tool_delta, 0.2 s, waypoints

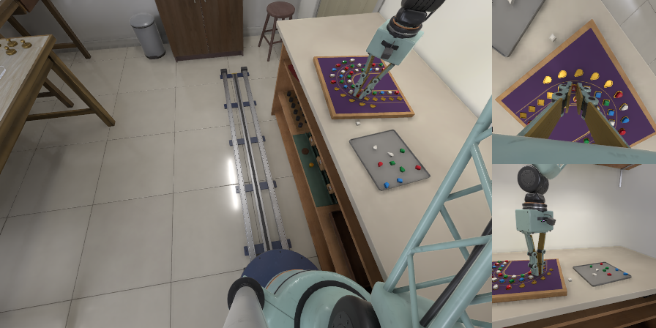R 486 575 656, 0 100 0, -74 0 68, 11. Base. Camera 625, 0 88 47, 100 0 0

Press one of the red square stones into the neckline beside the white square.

R500500509500500500489 B500500500
